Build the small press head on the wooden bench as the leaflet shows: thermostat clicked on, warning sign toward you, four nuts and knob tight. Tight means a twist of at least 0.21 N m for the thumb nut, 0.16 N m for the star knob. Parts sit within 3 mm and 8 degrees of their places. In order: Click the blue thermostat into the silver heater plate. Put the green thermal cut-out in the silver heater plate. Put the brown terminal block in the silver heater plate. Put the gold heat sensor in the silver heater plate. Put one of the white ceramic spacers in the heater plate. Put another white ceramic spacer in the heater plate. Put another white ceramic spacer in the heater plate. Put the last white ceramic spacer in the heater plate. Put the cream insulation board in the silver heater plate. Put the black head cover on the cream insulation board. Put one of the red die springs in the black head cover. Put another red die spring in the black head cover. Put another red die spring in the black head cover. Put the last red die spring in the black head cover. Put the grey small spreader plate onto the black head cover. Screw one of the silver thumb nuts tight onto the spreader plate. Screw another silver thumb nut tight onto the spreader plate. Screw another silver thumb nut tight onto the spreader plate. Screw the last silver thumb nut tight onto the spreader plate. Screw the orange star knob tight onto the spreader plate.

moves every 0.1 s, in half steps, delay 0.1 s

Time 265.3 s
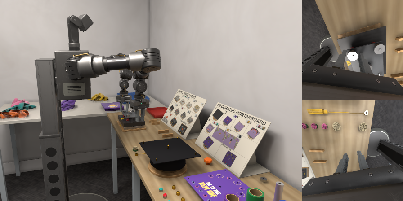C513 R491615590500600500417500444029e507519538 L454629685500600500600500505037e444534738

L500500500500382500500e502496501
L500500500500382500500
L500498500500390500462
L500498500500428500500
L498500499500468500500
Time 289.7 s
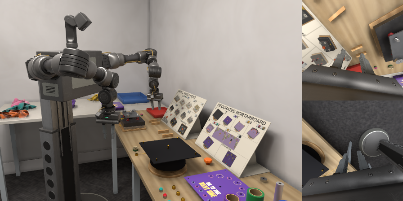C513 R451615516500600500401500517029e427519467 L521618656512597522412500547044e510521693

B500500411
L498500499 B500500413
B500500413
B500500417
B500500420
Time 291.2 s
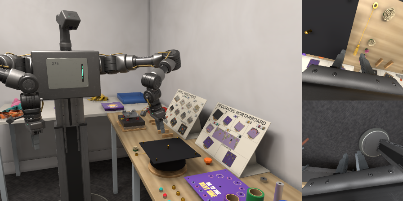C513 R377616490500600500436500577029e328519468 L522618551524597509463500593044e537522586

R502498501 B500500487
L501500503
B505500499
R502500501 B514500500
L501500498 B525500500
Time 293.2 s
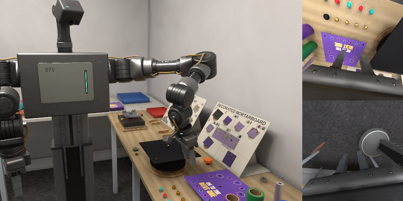C513 R406616406500600500438500578029e356519386 L552618466524597509465500594044e567522501

B514500500
B507500502
B511500508
B522500516
B535501524
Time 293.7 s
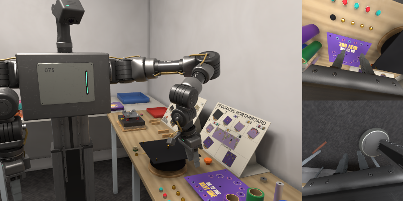C513 R410615401501600499436501577029e361519378 L555617463524597509463501593044e570522497

L506506492 B547501532
B556502538
B562502542
B566503546
R501498503 L500498504500498500500 B569503547
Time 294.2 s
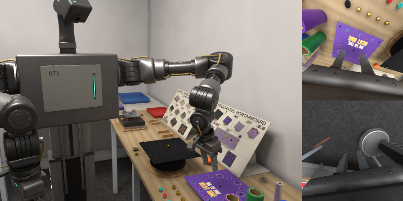C513 R438615375500600500426500567029e392519347 L573618457522597512451500587044e583522493

B569503548
B566503544
R502500501 L501502498 B560503541
B552502535
B543501528
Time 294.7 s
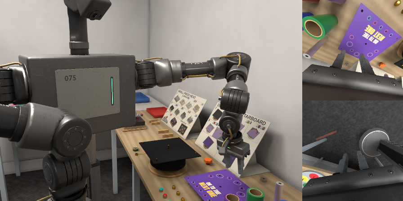C513 R474616351500600500416500555029e433519317 L594618453520597516437500578044e598522491

B532501521
R495498502 B519501514
L496498500
R494498504
hold
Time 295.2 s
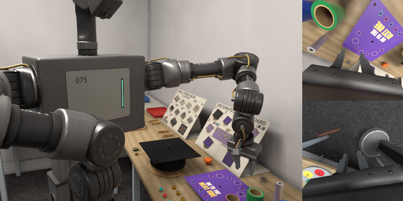C513 R484615346500600500414500552029e444519309 L600618452519597517434500575044e603522490

hold
hold
hold
hold
R497498501
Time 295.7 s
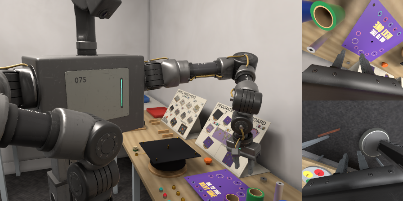C513 R484616346500600500414500551029e444519309 L600618452519597517434500575044e603522490

hold
L500498500
hold
L507502504500496500500
L523504518500480500500
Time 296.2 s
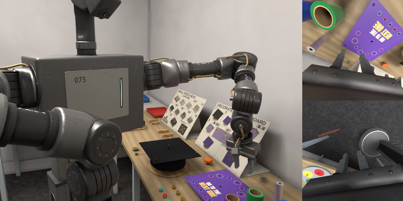C513 R484615346500600500414500551029e444519309 L600618453519597517433500575044e602522490

L546508538500462500500
L574512558500440500500
L594516572500426500500
L605516580500416500500
L605516580500416500500e496510522
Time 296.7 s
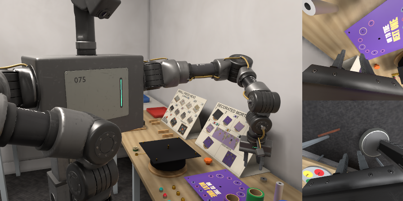C513 R484615346500600500414500551029e444519309 L618621467508597524405499533044e601525501

L603514577501416498500
L592512567501424498500
L570510552501442498500
L548508534501462498500
L523502516501482498500
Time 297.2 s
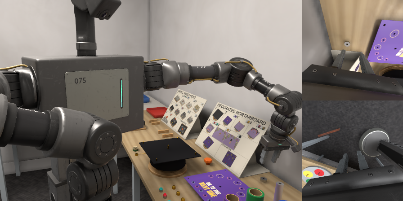C513 R484615346500600500414500551029e444519309 L638624482493597525403499476044e602529499

hold
hold
hold
hold
hold
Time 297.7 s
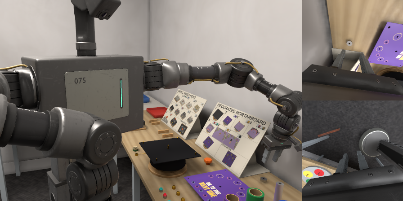C513 R484615346500600500414500551029e444519309 L639624482493597525403500474044e602529498

hold
L500500500
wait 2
R485500486 L502522519500498500500
R468500469 L505548536500496500500
R448500446 L505582549500494500500
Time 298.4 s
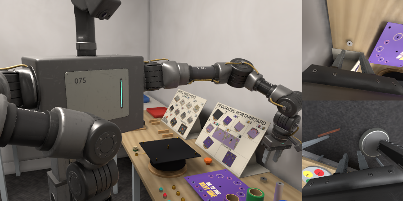C513 R482615345500600500414500551029e440519308 L640627484493597525404500473044e602531499

R435500433 L506598543500494500500
R428502425e394498475 L503596530
R432502429e403496484 L502570510e497550483
R448500443 L499538502
R461500461 L499516502
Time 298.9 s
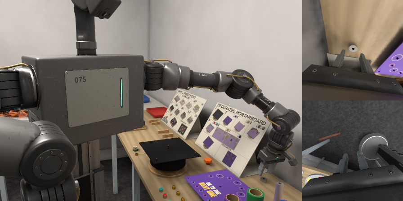C513 R467616329500600500414500551029e417519303 L640647491492596525405499470044e602544495

R482498482
R492500494
hold
hold
hold
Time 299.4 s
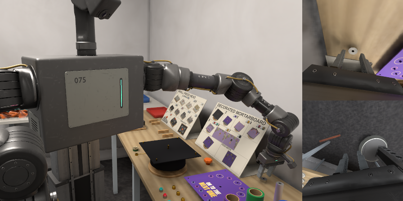C513 R463616325500600500414500551029e413519303 L640648492492597525405500470044e602544495

hold
hold
hold
L500520500
L499536502500500500480
L497532501
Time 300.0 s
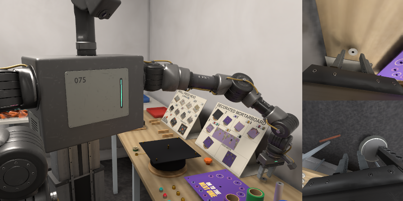C513 R463616325500600500414500551029e413519303 L640651492492597525405500470044e601546494

hold
hold
hold
L500498500501500498491
hold
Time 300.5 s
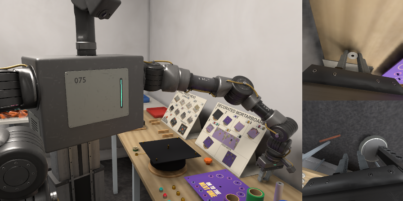C513 R463616325500600500414500551029e413519303 L640653492492597525405500470028e601547494

hold
hold
L496478498
L493452492
L478428472
